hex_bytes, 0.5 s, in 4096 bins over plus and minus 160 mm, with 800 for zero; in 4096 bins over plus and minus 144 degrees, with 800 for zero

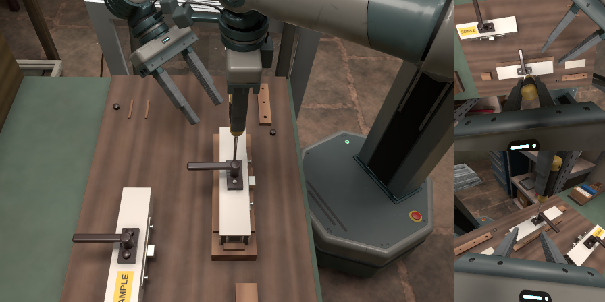R -31 609 556, 56 67 -49, -65 0 -76, 60. L 31 533 471, 0 100 -1, -3 1 100, 33. Base. Camera 790, 2 80 59, 100 -2 0

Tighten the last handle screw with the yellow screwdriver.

8008008008008008008707F47F98018007FFB0AD2B800800800
